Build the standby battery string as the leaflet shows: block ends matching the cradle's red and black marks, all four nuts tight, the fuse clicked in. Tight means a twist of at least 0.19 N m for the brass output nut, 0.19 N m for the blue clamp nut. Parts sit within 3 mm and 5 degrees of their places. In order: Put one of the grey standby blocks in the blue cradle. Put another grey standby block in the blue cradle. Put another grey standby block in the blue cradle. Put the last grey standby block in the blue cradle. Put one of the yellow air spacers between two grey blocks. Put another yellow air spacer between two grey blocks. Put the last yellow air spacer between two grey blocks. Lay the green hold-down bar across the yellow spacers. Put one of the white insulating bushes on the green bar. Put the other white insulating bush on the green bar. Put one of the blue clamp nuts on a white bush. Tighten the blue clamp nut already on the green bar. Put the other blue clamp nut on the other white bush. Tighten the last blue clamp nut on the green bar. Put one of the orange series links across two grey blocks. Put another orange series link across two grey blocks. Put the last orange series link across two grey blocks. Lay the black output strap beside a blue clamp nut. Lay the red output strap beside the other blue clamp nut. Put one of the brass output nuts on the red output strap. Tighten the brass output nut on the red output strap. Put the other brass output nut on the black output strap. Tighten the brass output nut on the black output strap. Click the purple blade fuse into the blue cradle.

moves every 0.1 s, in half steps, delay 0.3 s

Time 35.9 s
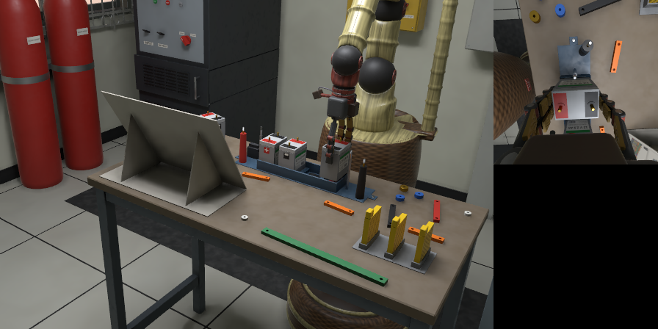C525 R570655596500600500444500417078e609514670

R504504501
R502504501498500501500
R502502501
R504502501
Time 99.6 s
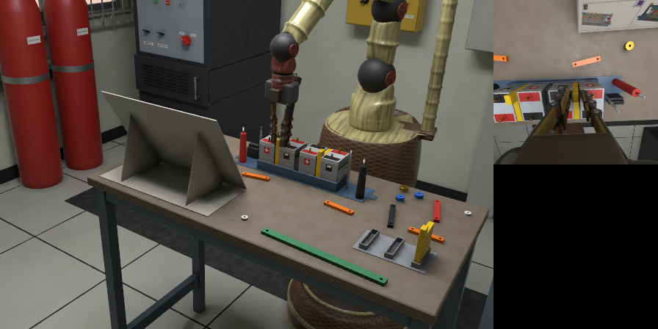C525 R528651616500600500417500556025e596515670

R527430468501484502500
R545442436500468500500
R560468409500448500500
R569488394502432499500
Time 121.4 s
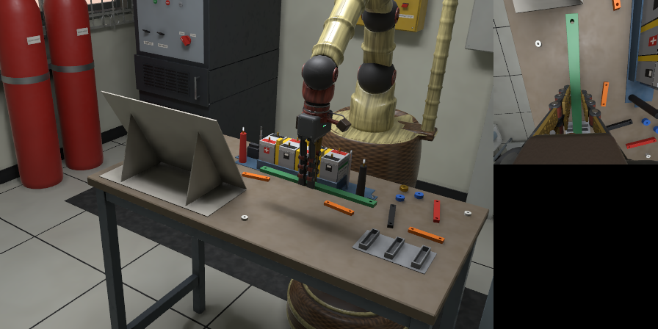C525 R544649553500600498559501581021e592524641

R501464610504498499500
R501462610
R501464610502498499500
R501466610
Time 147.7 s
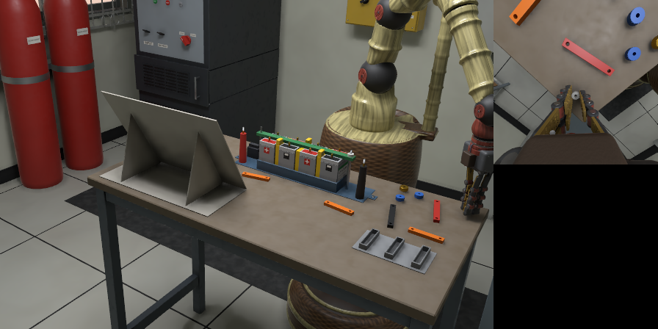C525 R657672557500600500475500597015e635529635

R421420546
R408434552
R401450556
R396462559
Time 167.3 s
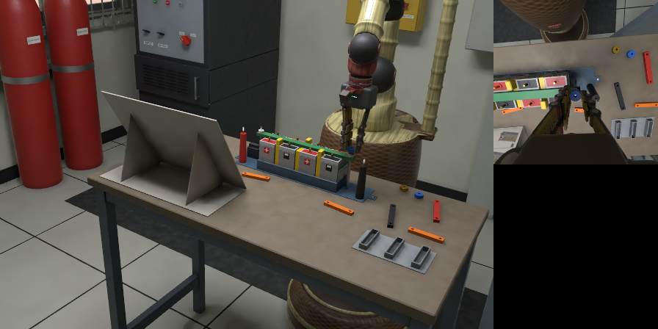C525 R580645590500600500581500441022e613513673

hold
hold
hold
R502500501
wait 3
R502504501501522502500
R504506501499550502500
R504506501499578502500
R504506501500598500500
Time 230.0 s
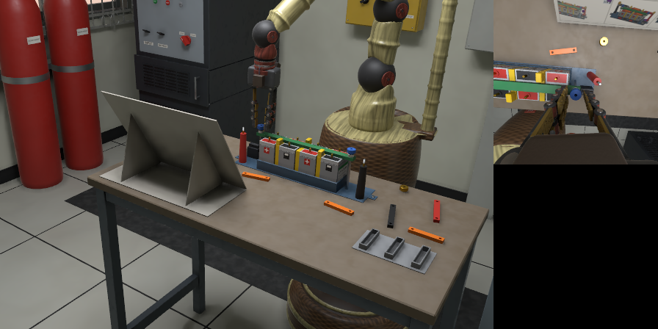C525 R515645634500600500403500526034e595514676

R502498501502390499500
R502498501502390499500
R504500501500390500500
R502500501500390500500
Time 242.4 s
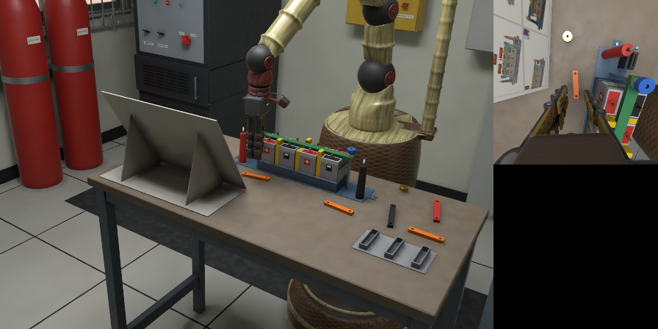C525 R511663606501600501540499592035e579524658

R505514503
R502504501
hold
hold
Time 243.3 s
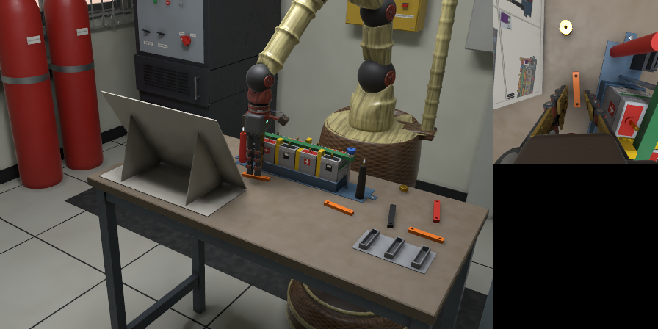C525 R511672607500600500540500592035e575528655

R502512501
hold
hold
hold
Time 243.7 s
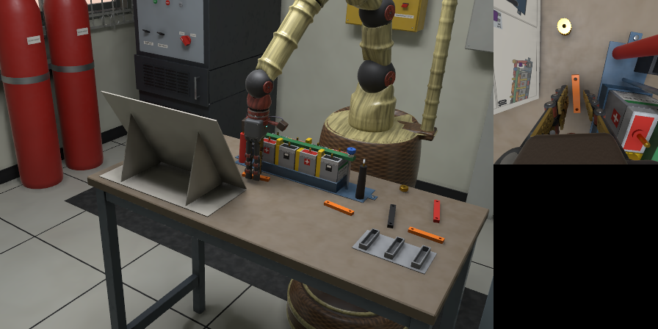C525 R511676607500600500540500592027e573529654

hold
hold
hold
hold
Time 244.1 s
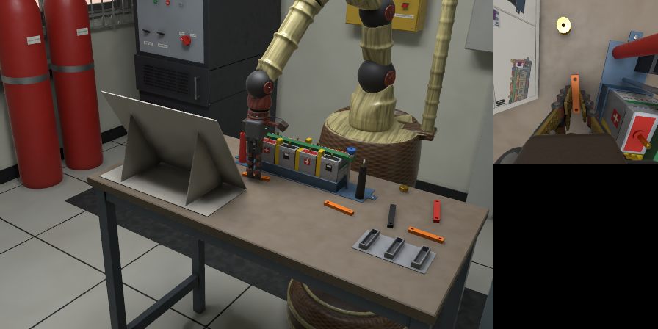C525 R511676607500600500540500592015e573529654

hold
R502486501
R502466501
R502438501
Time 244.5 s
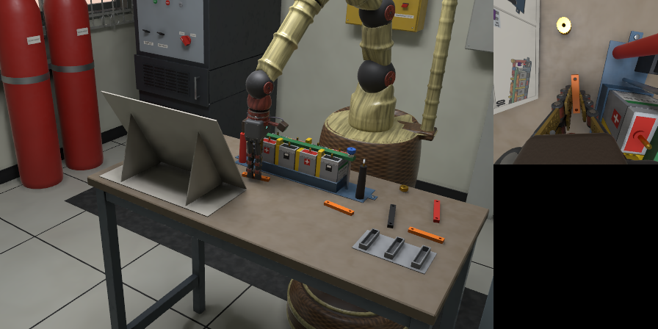C525 R511676607500600500540500592015e573529654

R505412503
R511392509
R519384518499502498500
R537392531499508498500
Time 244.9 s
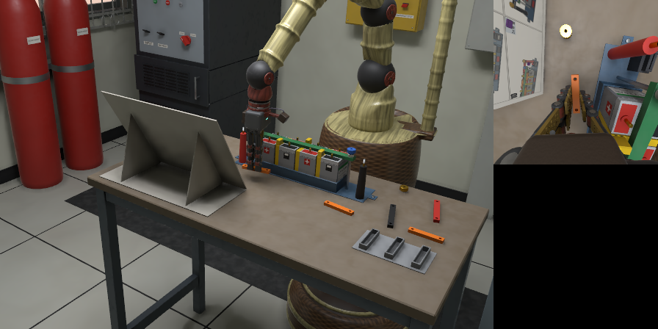C525 R511664607499600500540501592015e579524658

R559408548502514499500
R577436564502520499500
R586460572501522498500
R576494564501518498500
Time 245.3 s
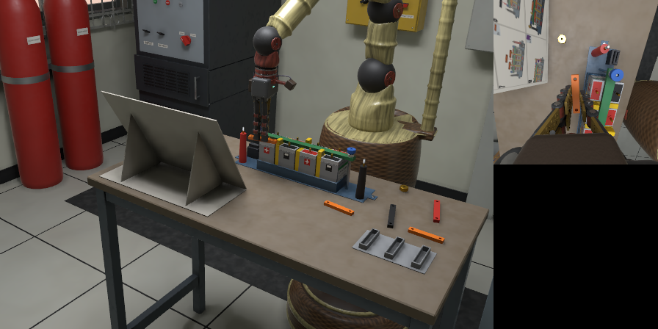C525 R518641613499600499545501589015e595515670

R559520548501510498500
R535534528501504498500
R514534513
R505528505
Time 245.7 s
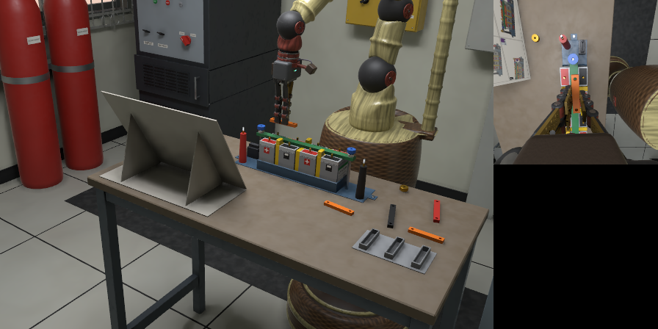C525 R534638626499600499555501583015e610511681

R505520503
R505510503
R503506503
hold
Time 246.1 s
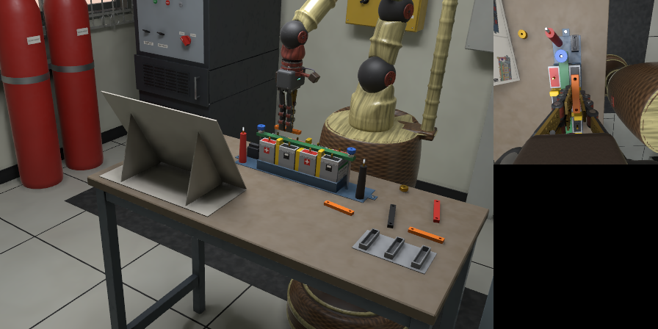C525 R535645628500600500556500583015e608512680

hold
hold
hold
hold
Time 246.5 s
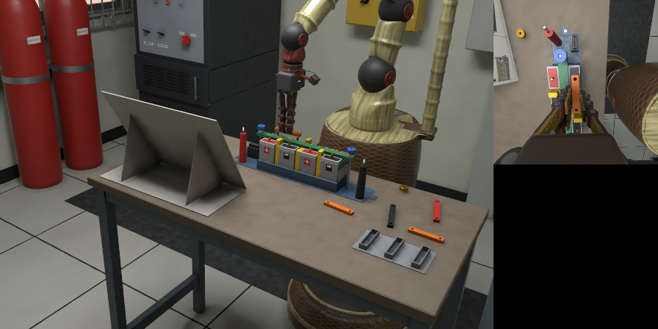C525 R535646628500600500556500583015e608512680

R504500499
R504504499
R504508499502502499500
R502508499
R502508501
R502508501
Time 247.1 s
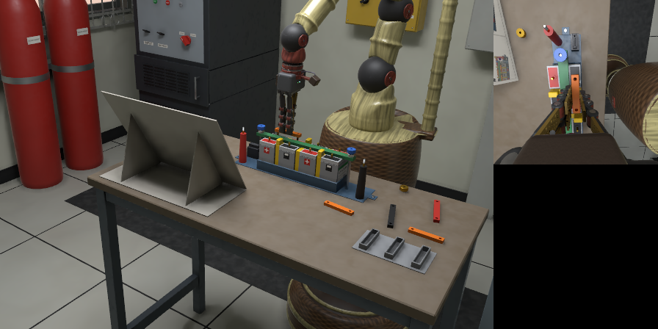C525 R536647627500600500557500582015e607513679

R502506501
R502506501
R502506501
R502508501
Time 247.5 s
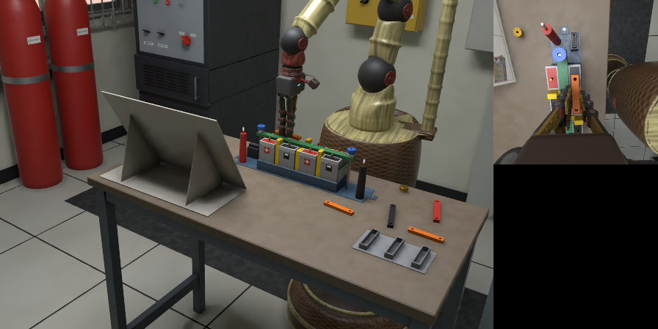C525 R536648627500600501557499582015e605513678

hold
hold
hold
hold
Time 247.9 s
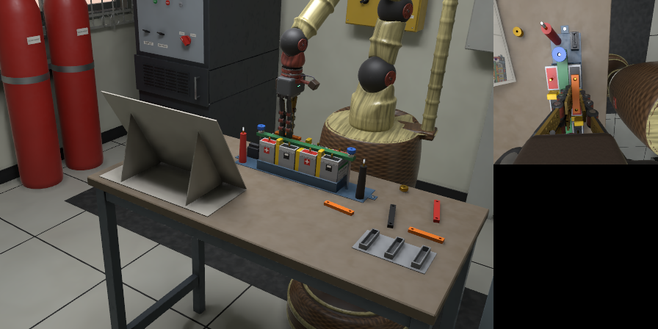C525 R536649627500600500557500582015e605513678

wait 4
R502500501500500500510
R502500501501500502509
hold
hold
hold
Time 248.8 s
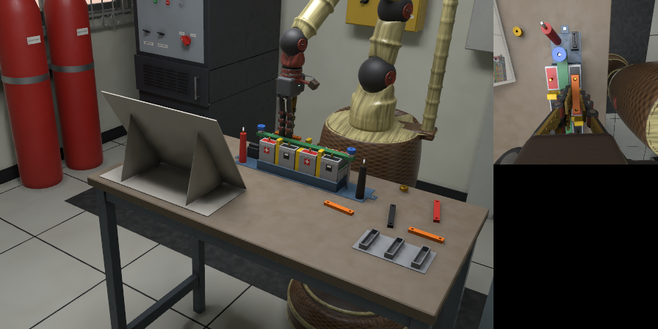C525 R536649627501600500557500583015e605513678

hold
hold
hold
hold
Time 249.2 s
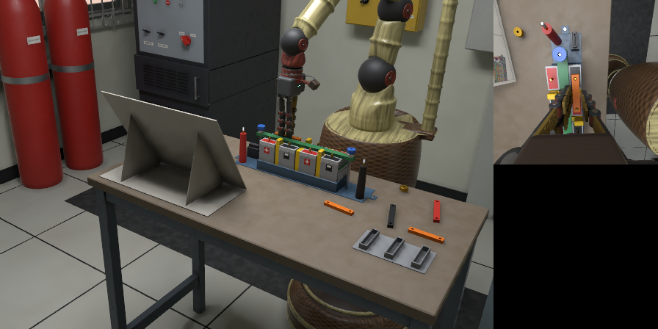C525 R536649627500600500557500582023e605513678

R504488501
R509476494500500500512
R519464472
R531462446498502501500
R543472422498504501500
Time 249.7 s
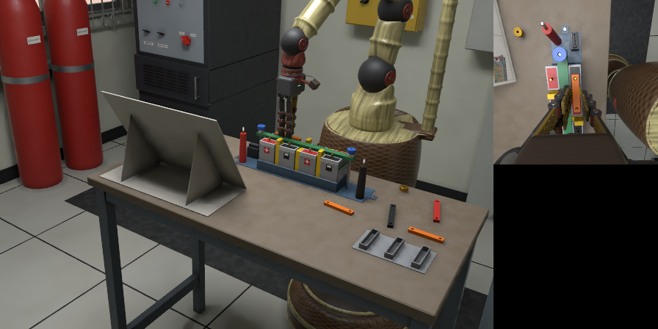C525 R536647627500600500557500582024e607513679

R551486405499506498500
R555494396499506498500
R554496394498508499500
R557498396498508499500
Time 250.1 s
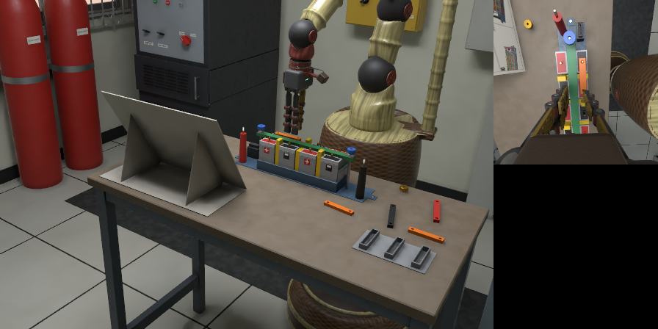C525 R543641613499600500558500581036e608512677

R557502397498508499500
R557512397498508499500
R555524398498506499500
R551544405498504499500
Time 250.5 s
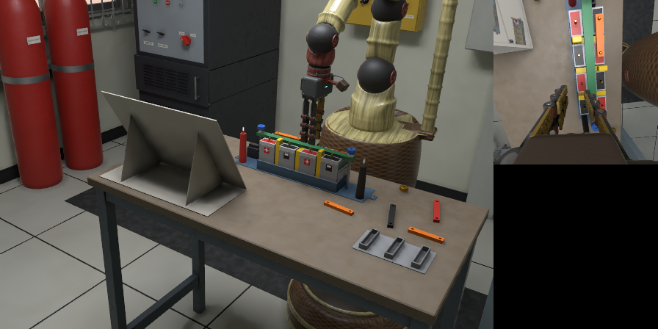C525 R554640590500600501563500578036e605514667

R544564418498504499500
R535584437
R526594458
R515588479
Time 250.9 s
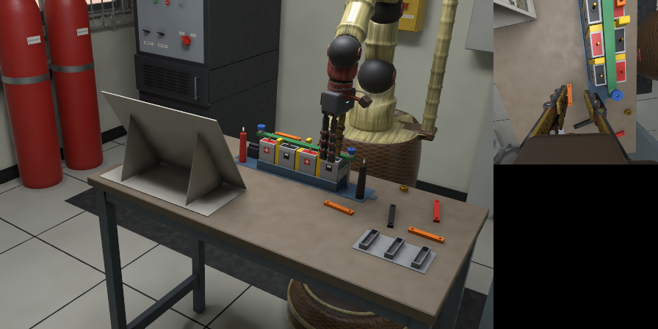C525 R565647569500600501566499575036e603519650

R508572492
R504550499496500501500
R502530501
R501512504
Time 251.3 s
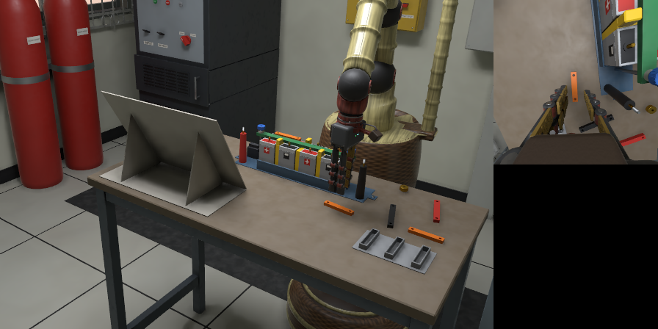C525 R569665560500600501567499575036e600527638

hold
R502500501
hold
hold
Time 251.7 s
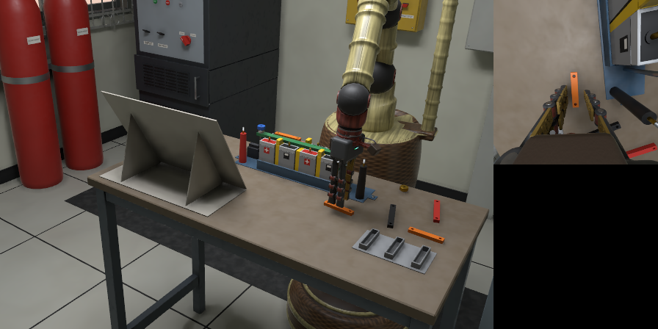C525 R569671560500600500567500575036e599528636

hold
R500510500
R498520499500500500464
R498526501
R501522502
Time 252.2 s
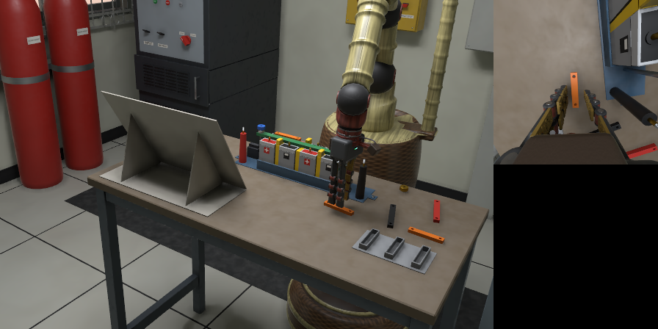C525 R569672560500600500567500575036e599528636

R502510501500498500500
R504502501
hold
hold
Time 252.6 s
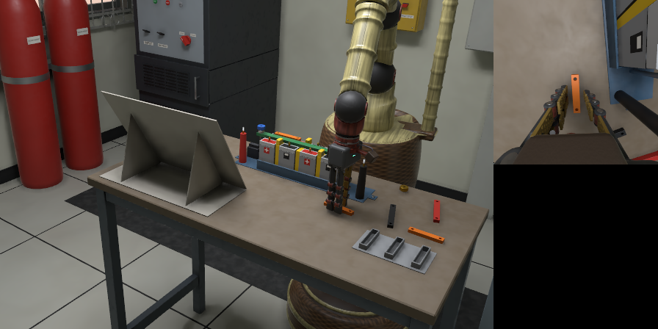C525 R568676560500600500566500575028e598530633

hold
hold
hold
hold
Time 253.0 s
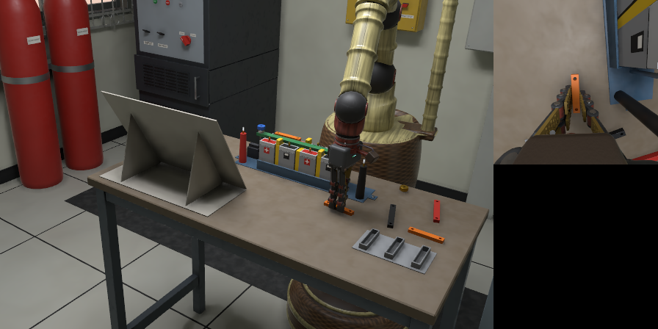C525 R568676560500600500566500575015e598530633

hold
R502486501
R503468503
R502440508
